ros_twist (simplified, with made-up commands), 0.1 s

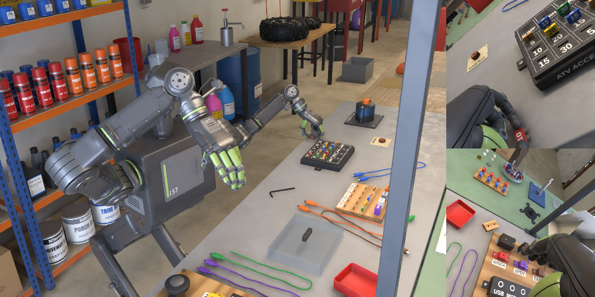R 419 -142 1185, 0 0 -100, 100 0 0, 96, tips 15 -12 123, 21 106 124, 4 106 125, -13 107 122, -28 104 102. L 88 729 858, 0 0 -100, -95 -31 0, 6, tips 18 -32 106, 18 -62 108, 6 -45 64, -10 -42 58, -22 -41 52. Base. Camera 1055 -758 1676, -64 63 -44, 72 69 -5

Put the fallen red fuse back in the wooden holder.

right_twist: {linear: {x: 0.000, y: 0.000, z: 0.000}, angular: {x: 0.00, y: 0.00, z: 0.00}}
right_gripper: {position: 0.096}
right_thumb: {thumb_x: 0.000, thumb_y: 0.000, thumb_z: 0.000}
right_index: {index_x: 0.000, index_y: 0.000, index_z: 0.000}
right_middle: {middle_x: 0.000, middle_y: 0.000, middle_z: 0.000}
right_ring: {ring_x: 0.000, ring_y: 0.000, ring_z: 0.000}
right_little: {little_x: 0.000, little_y: 0.000, little_z: 0.000}
left_twist: {linear: {x: -0.003, y: -0.001, z: 0.039}, angular: {x: 0.00, y: 0.00, z: 0.00}}
left_gripper: {position: 0.002}
left_thumb: {thumb_x: 0.000, thumb_y: 0.000, thumb_z: 0.000}
left_index: {index_x: 0.000, index_y: 0.000, index_z: 0.000}
left_middle: {middle_x: 0.000, middle_y: 0.000, middle_z: 0.000}
left_ring: {ring_x: 0.000, ring_y: 0.000, ring_z: 0.000}
left_little: {little_x: 0.000, little_y: 0.000, little_z: 0.000}
cmd_vel: {linear: {x: 0.000, y: 0.000}, angular: {z: 0.00}}
